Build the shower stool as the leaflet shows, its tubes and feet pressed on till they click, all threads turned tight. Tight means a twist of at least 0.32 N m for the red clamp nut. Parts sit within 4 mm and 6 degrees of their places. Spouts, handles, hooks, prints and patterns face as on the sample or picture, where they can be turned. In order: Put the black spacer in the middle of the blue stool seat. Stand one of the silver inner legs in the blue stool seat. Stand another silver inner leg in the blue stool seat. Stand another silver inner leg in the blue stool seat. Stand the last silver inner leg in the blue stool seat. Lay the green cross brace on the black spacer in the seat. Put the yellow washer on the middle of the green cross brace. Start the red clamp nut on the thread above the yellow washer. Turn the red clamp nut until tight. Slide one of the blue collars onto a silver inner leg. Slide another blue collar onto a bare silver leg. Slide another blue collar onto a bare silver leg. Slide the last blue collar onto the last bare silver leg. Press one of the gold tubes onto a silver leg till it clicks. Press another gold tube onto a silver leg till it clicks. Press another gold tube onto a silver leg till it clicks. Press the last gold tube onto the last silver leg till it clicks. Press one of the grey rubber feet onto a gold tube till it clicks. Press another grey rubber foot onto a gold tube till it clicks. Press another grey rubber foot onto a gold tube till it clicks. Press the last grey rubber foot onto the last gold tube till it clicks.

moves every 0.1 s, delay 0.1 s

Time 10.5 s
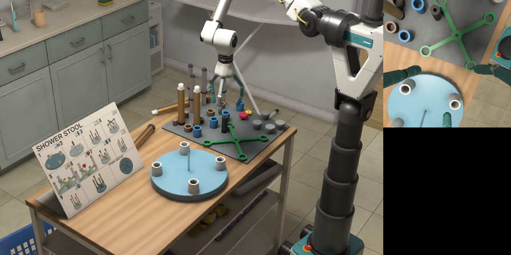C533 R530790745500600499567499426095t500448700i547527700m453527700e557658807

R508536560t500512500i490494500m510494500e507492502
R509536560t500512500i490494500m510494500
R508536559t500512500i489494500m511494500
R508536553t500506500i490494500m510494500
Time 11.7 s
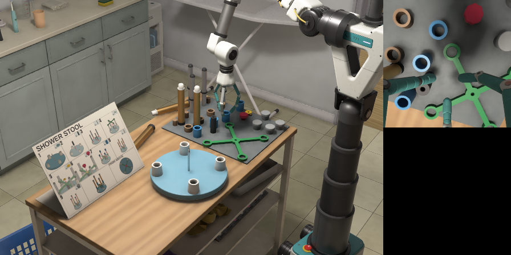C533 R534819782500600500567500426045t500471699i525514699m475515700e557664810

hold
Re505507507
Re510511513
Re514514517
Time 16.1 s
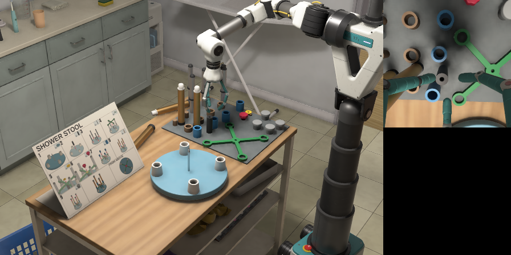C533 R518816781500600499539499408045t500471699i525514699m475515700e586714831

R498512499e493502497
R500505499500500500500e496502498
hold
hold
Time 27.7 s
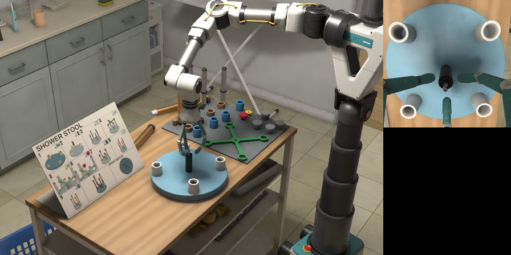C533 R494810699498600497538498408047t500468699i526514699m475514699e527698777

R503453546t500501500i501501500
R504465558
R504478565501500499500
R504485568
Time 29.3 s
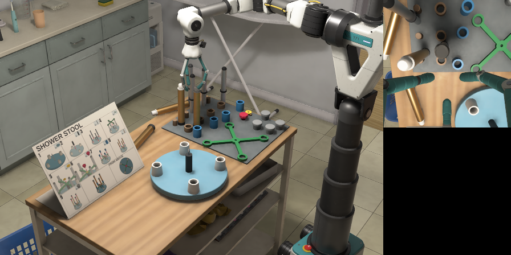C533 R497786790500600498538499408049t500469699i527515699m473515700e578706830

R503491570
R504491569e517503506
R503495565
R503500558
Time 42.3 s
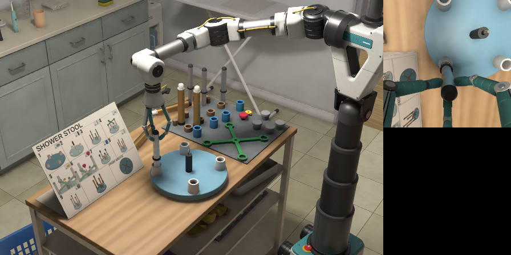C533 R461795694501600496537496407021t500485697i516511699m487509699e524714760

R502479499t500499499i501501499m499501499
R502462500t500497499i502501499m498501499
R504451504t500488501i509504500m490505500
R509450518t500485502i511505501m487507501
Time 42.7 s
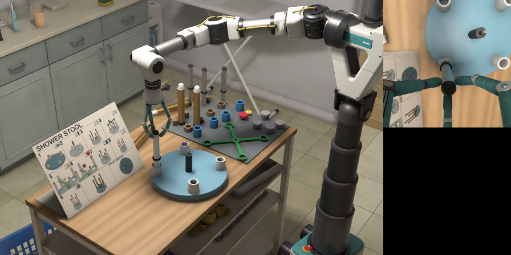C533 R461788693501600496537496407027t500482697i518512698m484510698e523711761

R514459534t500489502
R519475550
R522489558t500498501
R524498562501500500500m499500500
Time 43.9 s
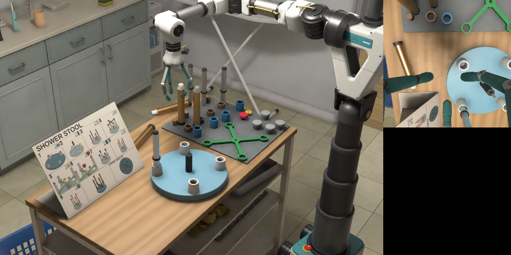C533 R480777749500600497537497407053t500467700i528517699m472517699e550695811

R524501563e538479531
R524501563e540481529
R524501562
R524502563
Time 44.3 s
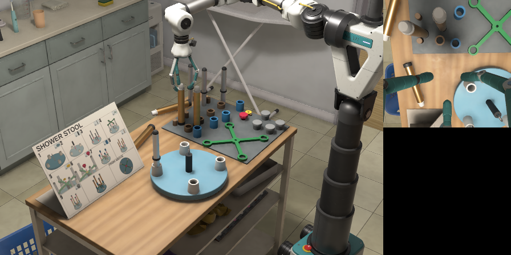C533 R489778773500600498537498407053t500467700i528517699m472517699e564687822

R524502563
R524502563501500500500e536487517
R524502563e534491515
R524502563
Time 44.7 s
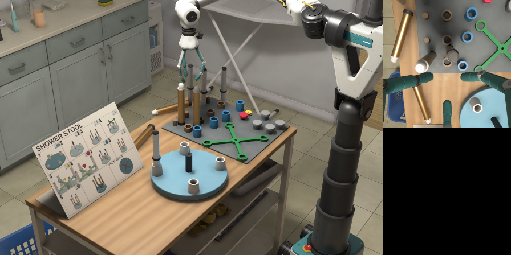C533 R496780795500600498538499407053t500467700i528517699m472517699e577682828

R524502563
R524502563501500500500
R524502562e528499509
R524502562e525503508
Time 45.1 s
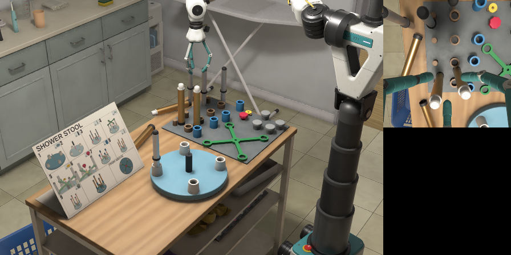C533 R503781815500600499538499407053t500467700i528517699m472517699e589678832

R523502561501500500500e522506507
R521506557
R518511549
R513516533
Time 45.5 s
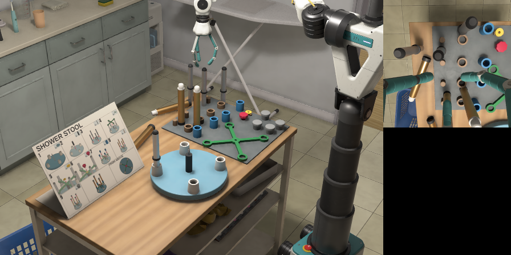C533 R511783838500600499538499407053t500467700i528517699m472517699e597680835

R507518518
R503513506
hold
hold
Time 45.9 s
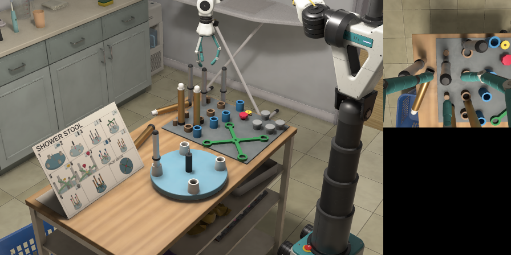C533 R513788843500600499538499407053t500467700i528517699m472517699e597681835

hold
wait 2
R500499497
R499499496
hold
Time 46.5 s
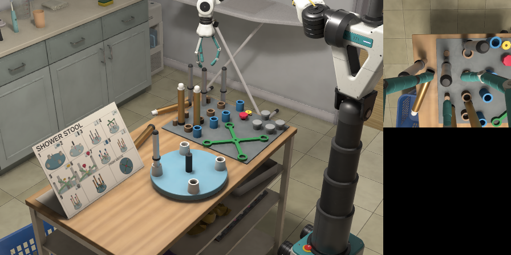C533 R513788842500600500538500407053t500467700i528517699m472517699e597681835

hold
hold
hold
R500507499
R499516499500499500500
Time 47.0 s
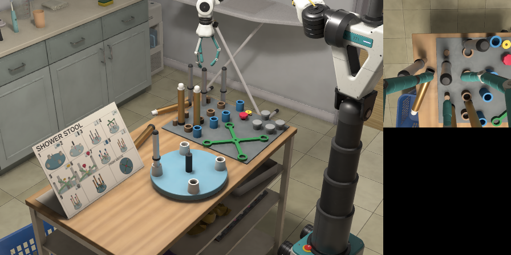C533 R512789842500600500538500407053t500467700i528517699m472517699e596681835

R499524499
R499527498e487517499
R500526498e487518499
R500522498e489517499
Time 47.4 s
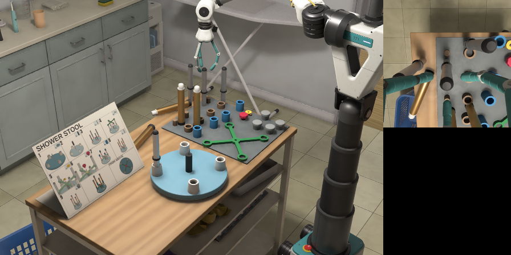C533 R512797842500600499538499408053t500467700i528517699m472517699e594685835

R501513499
R501506499
hold
R501499498
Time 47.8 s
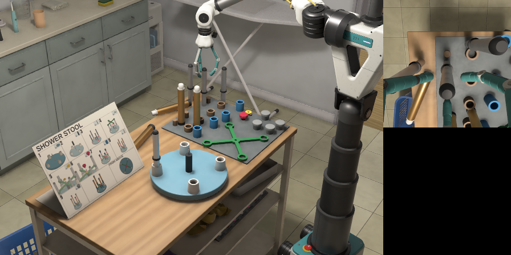C533 R512802842500600499538500408053t500467700i528517699m472517699e593687835

hold
hold
Rt500506500i496497500m505497500
Rt500512500i491494500m510494500
Rt500513500i490494500m510494500
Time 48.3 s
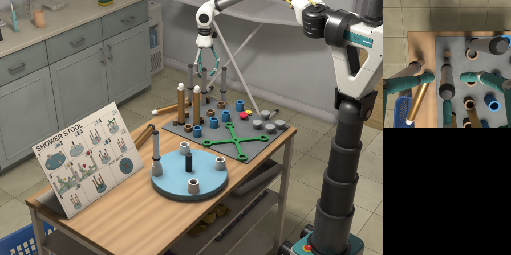C533 R512802842500600499538500408036t500476700i522512699m479512700e593687835

Rt500512500i490494500m510494500
Rt500506500i496498500m504497500
Rt500504500i496498500m504497500
Rt500507497i492495497m508495497
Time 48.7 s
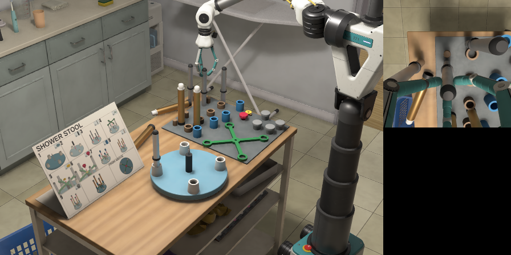C533 R512802842500600499538500408022t500484700i516509700m485509700e593687835

Rt500520492i476486489m525486489
Rt500530487i463479481m537479481
Rt500527489i465480483m535480482
Rt500526489i465479482m536479481
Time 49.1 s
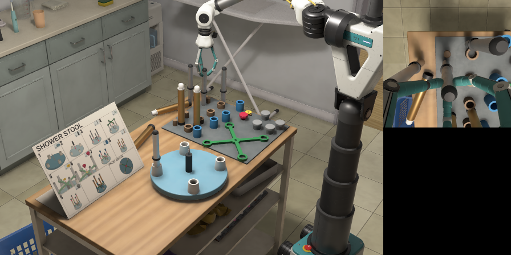C533 R512802842500600499538500408018t500487698i514509699m486509699e593687835

hold
hold
R501488498t500527489i463478481m537479480
R501477497
R502462492
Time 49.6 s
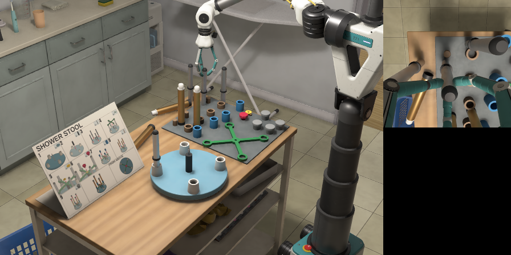C533 R512799842500600499539500408018t500487698i515509699m487509699e594686835

R503453484
R505458466e507483499
R506470449e505488499
R507483436
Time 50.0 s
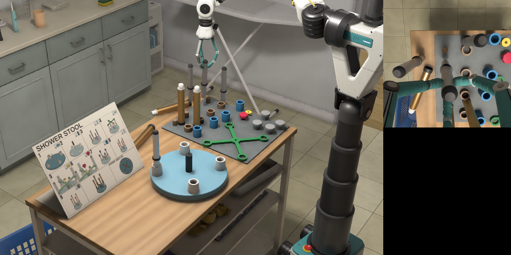C533 R513786833499600500538500408018t500487698i515509699m487509699e598679835

R508490432
R509493430t500526489i462479480
R509494430e485497496
R509495430e482501496
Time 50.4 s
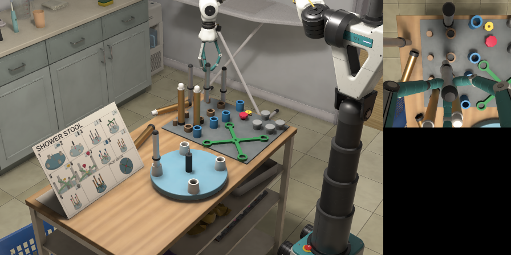C533 R516783810500600500538500408018t500487698i514509699m486509699e596675833

R508495431t500527489i461478479m538478479e480503496
R508495430e476505495
R507494430
R506494429
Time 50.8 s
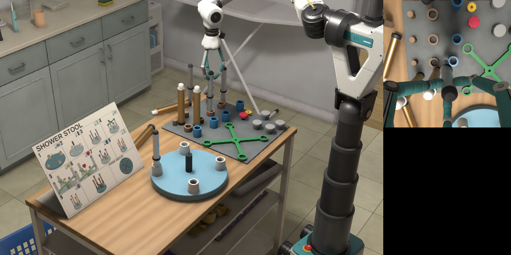C533 R518782786500600500538500408018t500487698i514509699m486509699e589676832

R504495430
R502495430
R500495430e454523483
R498494430
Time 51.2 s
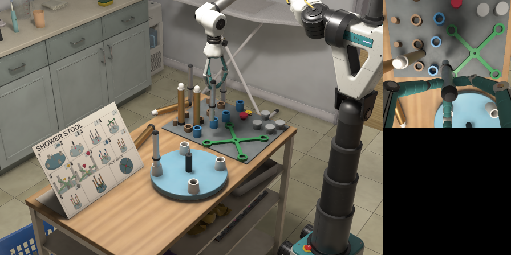C533 R519780763500600500538500408018t500487698i514509699m486509699e575680827

R496494430
R494494430
R492494430t500526489m539479479
R490494431
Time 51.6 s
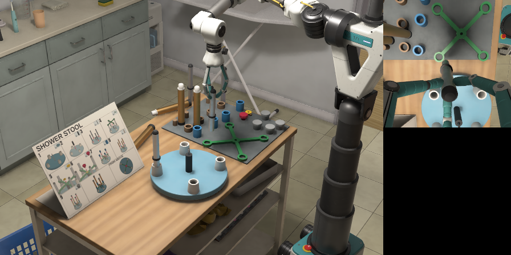C533 R517779739500600500538500408018t500487698i514509699m487509699e556690817

R489494432
R487495432
R486494432
R485494433t500527489i460478478m540479478
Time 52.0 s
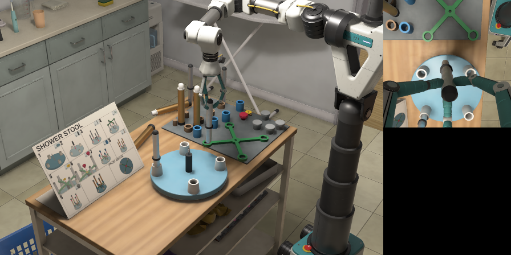C533 R512778716500600500538500408018t500487698i514509699m487509699e540701800

R484493433
R484494434
R484494434
R483494434e477510439
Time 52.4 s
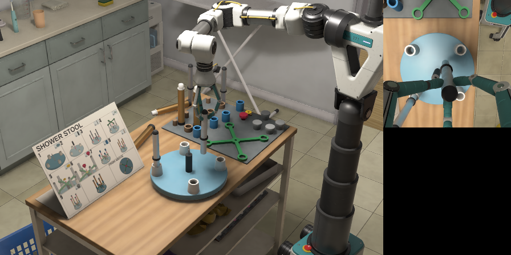C533 R506776693501600500538500408018t500488698i514509699m487509699e528709778

R484495434
R485498438t500526490i460479479
R487503446
R491511462
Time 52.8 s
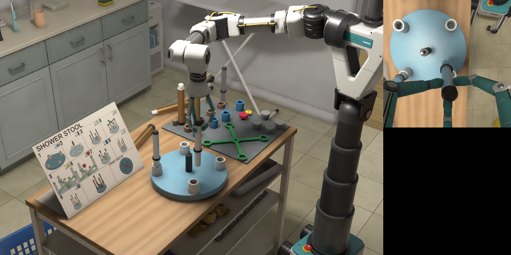C533 R500776671501600500538500408018t500488698i514509699m487509699e523711757

R496515479
R499513492t500525490i461480479m539479479
hold
hold
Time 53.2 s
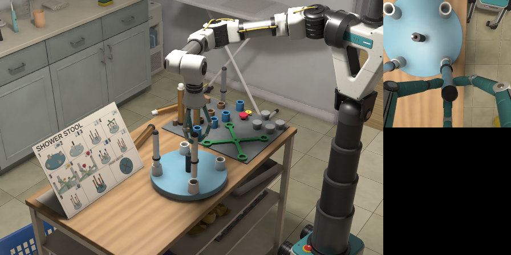C533 R499780666500600500538500408018t500487698i514509699m487509699e522713752

R502499500i460479478
hold
Ri459479478m540479478
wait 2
R503498502
hold
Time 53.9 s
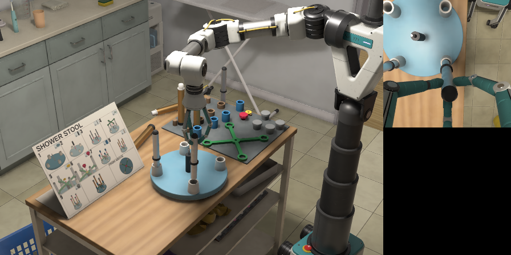C533 R499780666500600500538500408018t500487698i514509699m487509699e522713752

hold
hold
hold
R501503502498500500500
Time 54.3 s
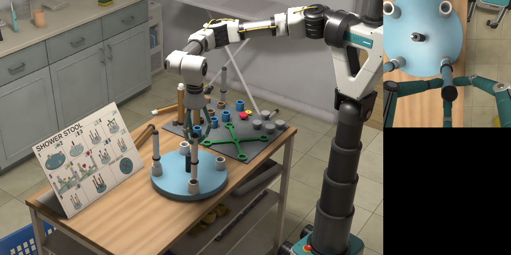C533 R499780666500600500538500408018t500487698i514509699m487509699e522713752

R500507504496500499500
R499511505496500499500
R499512503497500499500
R501516501
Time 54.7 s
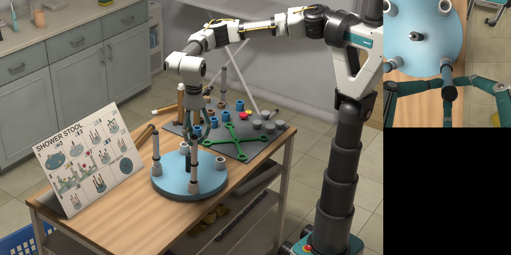C533 R498784667501600496538496408018t500487698i514509699m487509699e523715756

R502519499
R502521500m541479478
R502522500
R502520500
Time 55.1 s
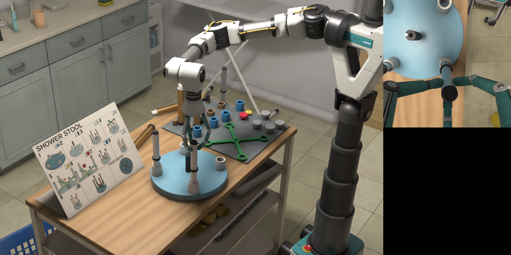C533 R498791667501600495538495408018t500487698i514509699m487509699e524717756

R501517500
R501515500
R502513500
R502510500
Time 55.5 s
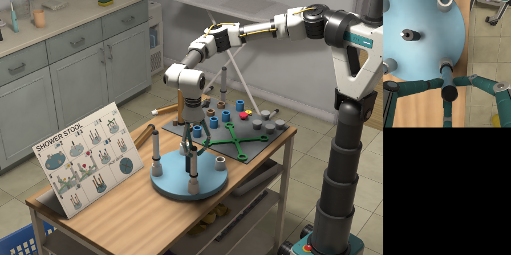C533 R498796667501600495538495408017t500487698i514509698m487509699e524719755

R502511501
Rt500526490i458479477m543479476
Rt500531486i460476478m540476477
Rt500532485i459475477m541475476
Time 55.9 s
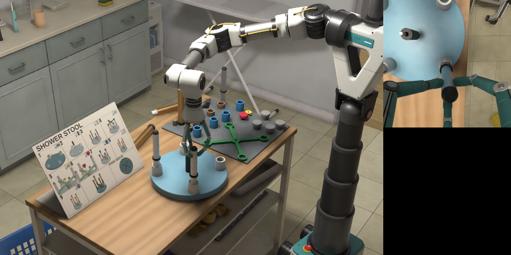C533 R498796667501600494538494408017t500488697i514509698m487509698e524720755

Rt500533485i458475476m542474476
Rt500535484i455473474m545473473
Rt500537482i452471471m548471470
R502508501501500500500
R502505501
R502501501
R502499501
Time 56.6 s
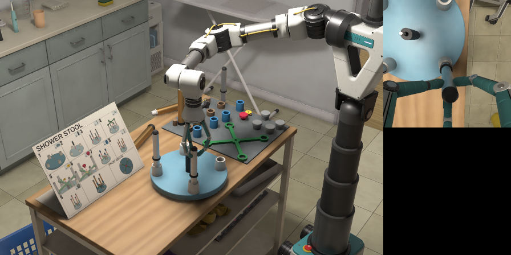C533 R498796667501600494538495408017t500488697i514509698m487509698e524720755

R502497501
hold
hold
hold
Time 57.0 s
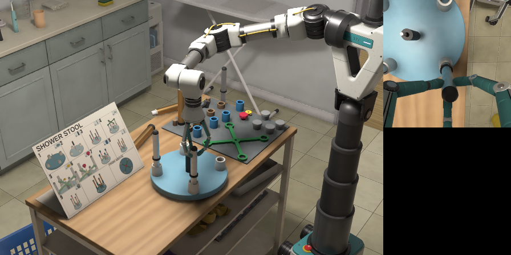C533 R498796667501600495538495408017t500488697i514509698m487509698e524719756

Rt500519493i474485489m526485489
R502498499t500501500i500500501m500500501
R503499498t500499500i501500500m499500500
R503498498t500499499i501500499m499500499
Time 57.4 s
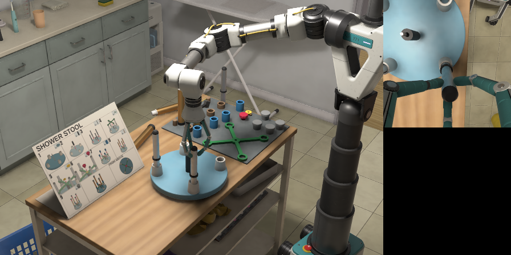C533 R499795667501600495538495408022t500486698i516510699m484510699e524719756

R502490499t500499499i501500499m499500499
R502478499t500498500i501501500m499501500
R502461501t500489501i507504500m492504500
R503451505t500484502i511506501m488506501
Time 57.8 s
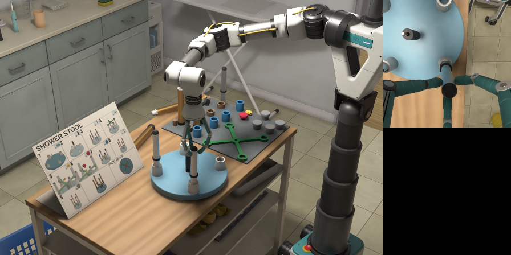C533 R499788667501600495538495408035t500478698i521513699m479513699e524717756

R506452519t500487502
R510460536t500493501
R513475552
R515489562501500500500
